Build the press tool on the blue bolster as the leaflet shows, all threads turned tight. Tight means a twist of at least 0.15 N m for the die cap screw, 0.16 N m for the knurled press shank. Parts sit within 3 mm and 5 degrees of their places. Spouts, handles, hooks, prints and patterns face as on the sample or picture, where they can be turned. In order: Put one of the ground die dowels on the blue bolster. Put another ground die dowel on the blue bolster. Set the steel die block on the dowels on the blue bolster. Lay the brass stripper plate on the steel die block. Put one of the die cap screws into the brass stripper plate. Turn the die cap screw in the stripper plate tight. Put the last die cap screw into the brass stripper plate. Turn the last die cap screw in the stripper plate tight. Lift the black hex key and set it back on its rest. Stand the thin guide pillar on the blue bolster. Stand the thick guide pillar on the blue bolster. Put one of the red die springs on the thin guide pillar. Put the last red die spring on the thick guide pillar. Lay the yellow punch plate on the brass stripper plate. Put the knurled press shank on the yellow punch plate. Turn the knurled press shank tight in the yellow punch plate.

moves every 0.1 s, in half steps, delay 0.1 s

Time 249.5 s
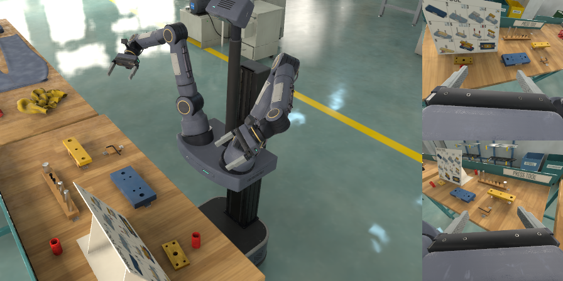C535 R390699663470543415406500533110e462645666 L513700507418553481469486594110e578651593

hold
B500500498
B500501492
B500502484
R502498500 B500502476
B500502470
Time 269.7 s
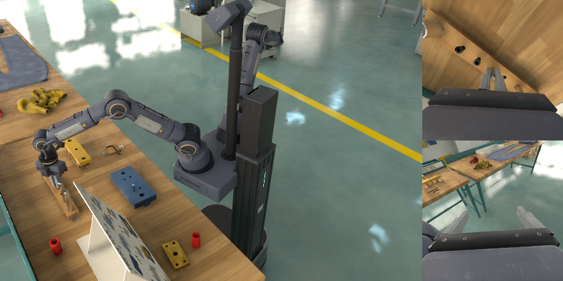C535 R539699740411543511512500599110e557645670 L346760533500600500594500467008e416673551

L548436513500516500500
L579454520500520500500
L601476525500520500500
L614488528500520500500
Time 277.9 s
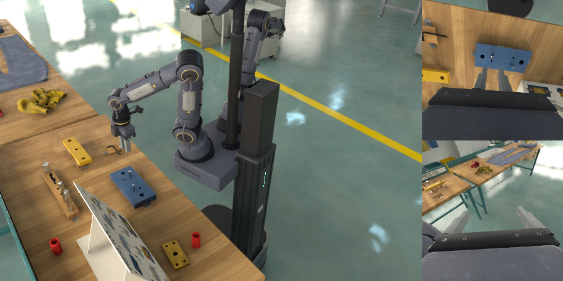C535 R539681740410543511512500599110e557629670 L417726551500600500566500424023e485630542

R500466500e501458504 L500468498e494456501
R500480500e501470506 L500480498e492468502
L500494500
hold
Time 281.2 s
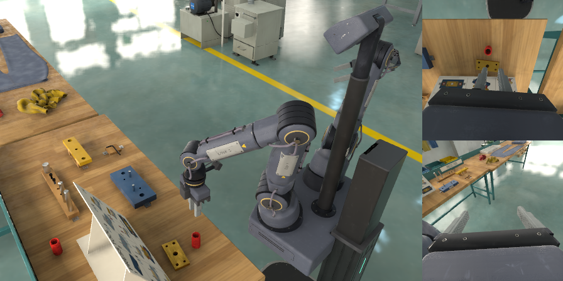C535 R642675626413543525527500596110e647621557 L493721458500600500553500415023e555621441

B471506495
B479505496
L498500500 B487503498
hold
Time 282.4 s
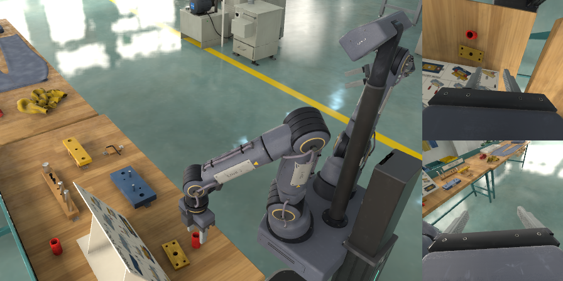C535 R650675615414543526529500596110e656621544 L493721433501600507568505427055e560621432

L465500391510462500540
L468500393510462498532
L467498391510462498500
L465498391510462500500
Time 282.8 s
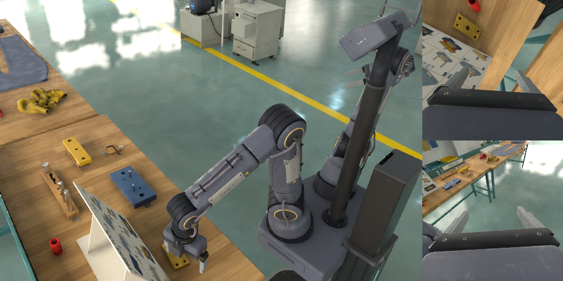C535 R650675615414543526529500596110e656621544 L486720410499599515586508450108e546621436

L466500393510462500500
L465500391510462500500
L464504402510464500500
L461508409510462500500
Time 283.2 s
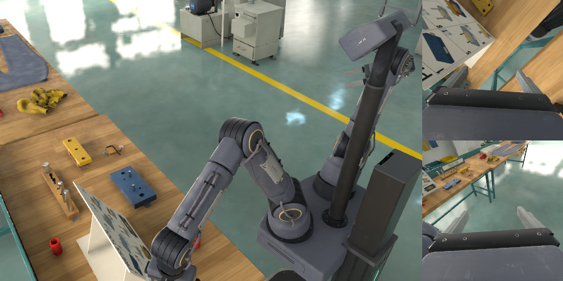C535 R650675615414543526529500596110e656621544 L478720388495598522596510475108e522630437

L456514420512462499500
L450520432513462501500
L446530447511462502500
L443536460510462500500
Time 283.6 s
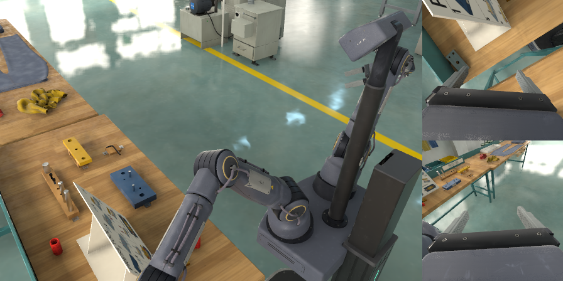C535 R650675615414543526529500596110e656621544 L469724372489595528599511503108e507646426

L438544474510462500500
L433550486510462500500
L428558501510462500500
L423566513510462500500
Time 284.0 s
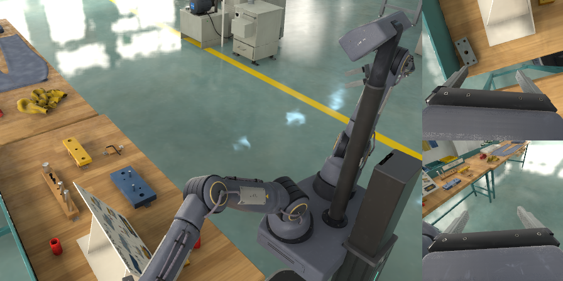C535 R650675615414543526529500596110e656621544 L455734367482593531595508531108e501660417

L419572522510462500500
L417572524510462500500
L424568525508464500500
L431562523508468500500
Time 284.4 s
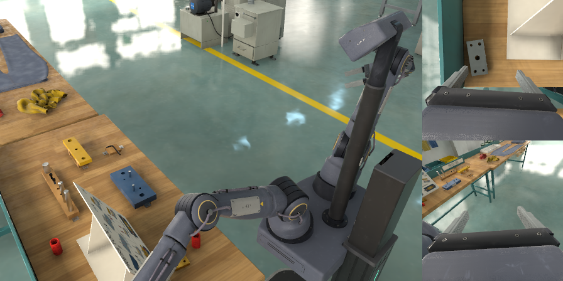C535 R650675615414543526529500596110e656621544 L438749371474591533583503556108e495673415

L445548520506474501500
L462534511504482501500
L477518508502488501500
L486512503502492501500
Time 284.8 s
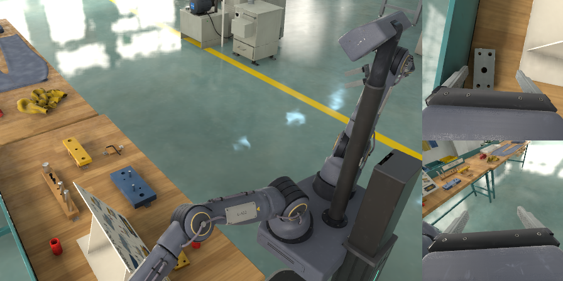C535 R650675615414543526529500596110e656621544 L428759375469590532572500569108e492682415

hold
hold
hold
hold
hold
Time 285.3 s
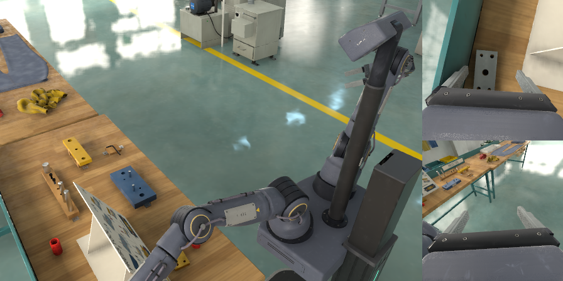C535 R650675615414543526529500596110e656621544 L426760375468589532570500571108e492684415

hold
hold
L502496501
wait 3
L504516499
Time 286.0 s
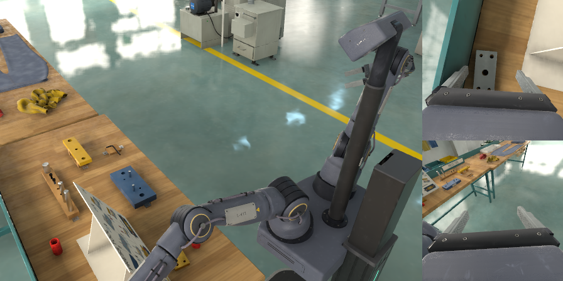C535 R650675615414543526529500596110e656621544 L426760375468589532570500571108e492684415

L506534501
L506540501
L502532500
L502522500
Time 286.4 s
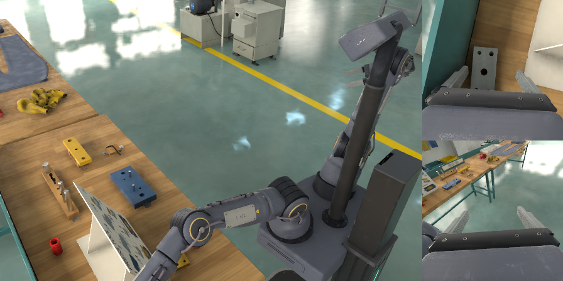C535 R650675615414543526529500596110e656621544 L427766375468589532570500571108e491686414

L502514500
hold
hold
L500498502500500500460
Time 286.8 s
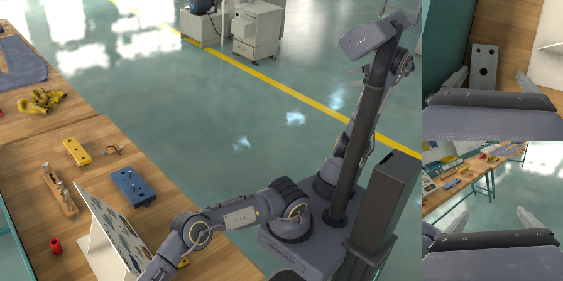C535 R650675615414543526529500596110e656621544 L427769375468589532570500571108e491689414

L500498502500500500460
L500498502500502500460
hold
hold
L504500499500498500460
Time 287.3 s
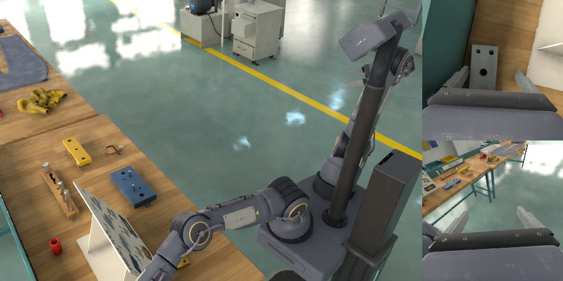C535 R650675615414543526529500596110e656621544 L427769375468589532571500571104e491689414

L504500501500500500460
L505498503500500500460
L503498503500500500460
L503498503500500500460
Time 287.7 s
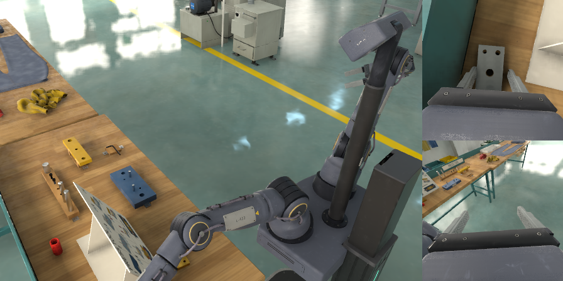C535 R650675615414543526529500596110e656621544 L427769375468589531570500571066e491689414

L503498503500500500460
L503498503500500500490
L503498503500502500490
L502498501500502500490
hold
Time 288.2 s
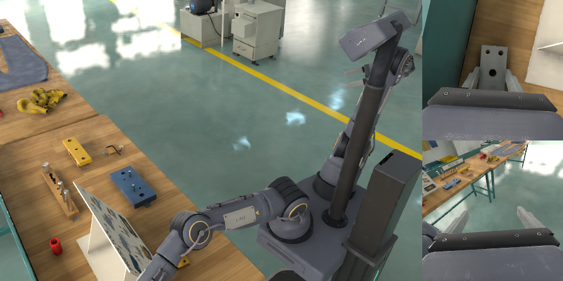C535 R650675615414543526529500596110e656621544 L427769375468589532571500571056e491689414

hold
hold
L500498502
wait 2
L500474502
L500444502
L500406500
L504382499e505444513
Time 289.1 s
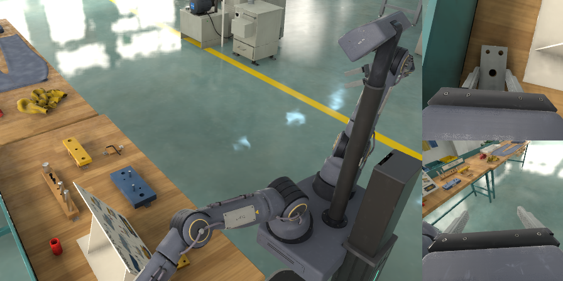C535 R649675615414543526529500596110e656621544 L427765375468589532571500571056e491686415

L504370499500502502500e509446510
L502372500e515450502
L502376500
L504380499500502500500
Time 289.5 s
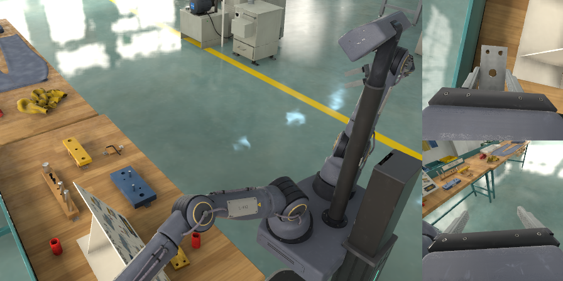C535 R650675615414543526529500596110e656621544 L427741375468589532571500570056e494674417

L504378501
L503378503500502502500
L507380513
L510382524500502502500
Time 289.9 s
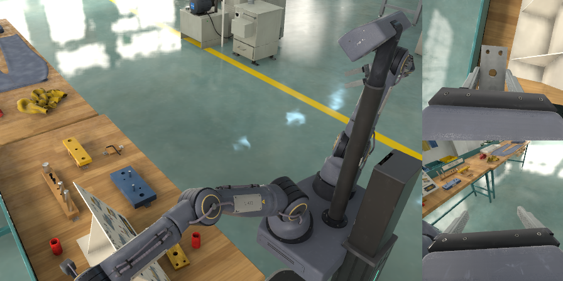C535 R650675615414543526529500596110e656621544 L427717375469590532572500569056e498668415

L517392545
L523404562500502500500
L531422585500504502500
L536444596e535404594
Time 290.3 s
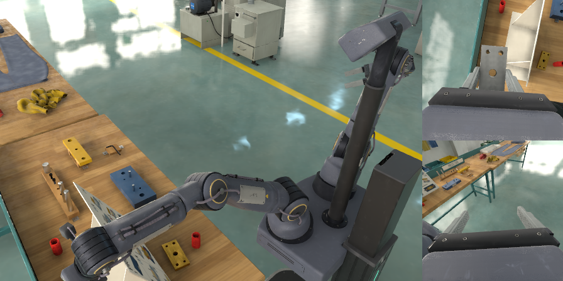C535 R650675615414543526529500596110e656621544 L430696384469589532573500568056e502656421

L540466605e551406592
L541480609502502500500
L544490611
L544492611
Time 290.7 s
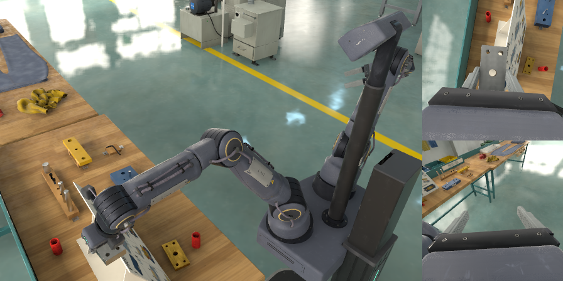C535 R650675615414543526529500596110e656621544 L437689405469589533574501567056e512636439

L544492611500502500500
L541492609502504500500
L537494610
L533498611
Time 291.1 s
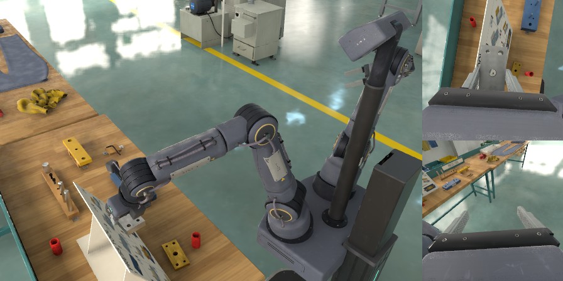C535 R650675615414543526529500596110e656621544 L446689428470590533575500566056e533624442

L526502613500502502500
L519510611500504502500
L509518611
L500526609502502500500
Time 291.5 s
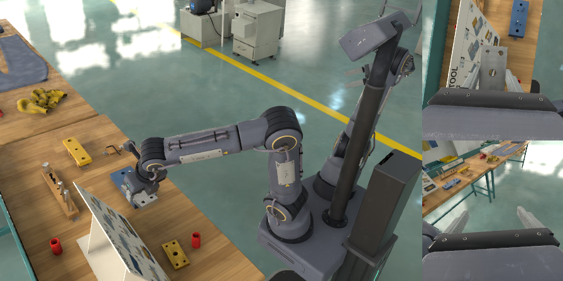C535 R650675615414543526529500596110e656621544 L451691452470589533576501565056e545622434

L491534607
L484540601500502500500
L474544597
L467548592502502500500
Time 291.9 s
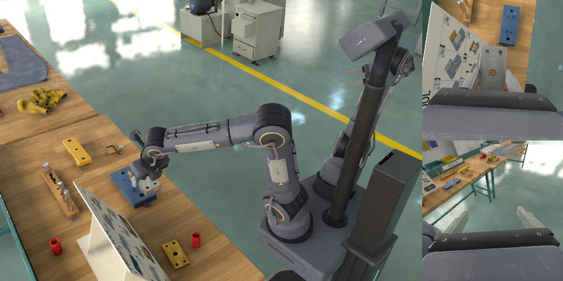C535 R650675615414543526529500596110e656621544 L449699475471589534577501564056e539622440

L462550590502502500500
L461552586
L461552586500502502500
L460552588
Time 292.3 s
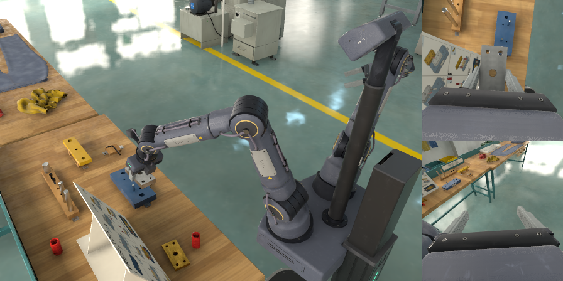C535 R650675616414543526529500596110e656621544 L442711494472590534577500563056e526625454

L460552588
L460552590500502502500
L460552588
L459550586
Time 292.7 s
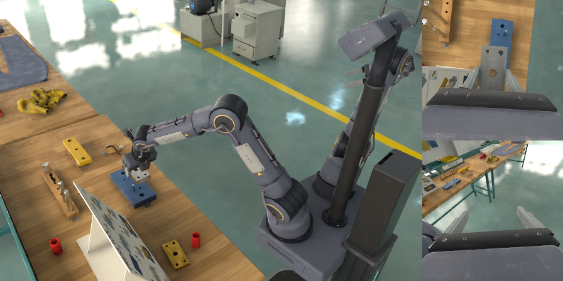C535 R650675616414543526529500596110e656621544 L433724514472590535578500562056e514633469

L458552589502502500500
L459552586
L464556573500502502500
L471556559
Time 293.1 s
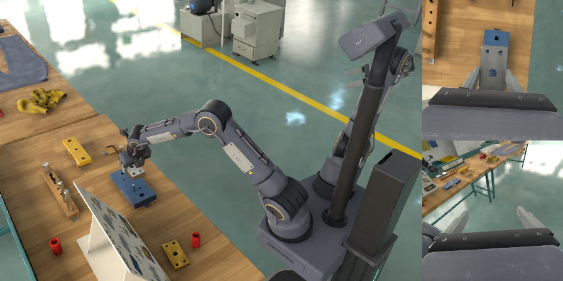C535 R650675616414543526529500596110e656621544 L425736533473590535579500561056e504646484

L483550531
L494538508
L499524494
L499512494
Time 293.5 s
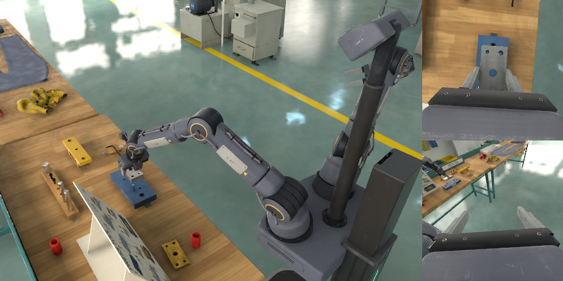C535 R650675616414543526529500596110e656621544 L421748542473590535579500561056e500657491

L499504496
L501498498
hold
hold
